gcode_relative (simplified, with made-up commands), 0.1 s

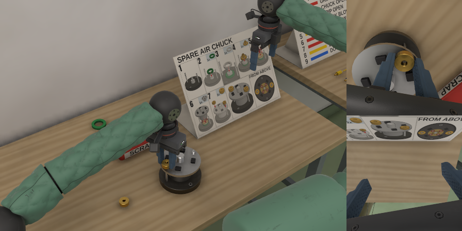R 531 -681 245, 0 0 -100, 0 -100 0, 110. L 546 -203 104, 0 0 -100, 99 15 0, 29. Camera -40 418 986, 52 -57 -64, -75 -67 -1

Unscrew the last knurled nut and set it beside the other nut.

T2 G91 G1 X0.0 Y0.0 Z0.0 A0.1 B0.0 C10.2 S18.8
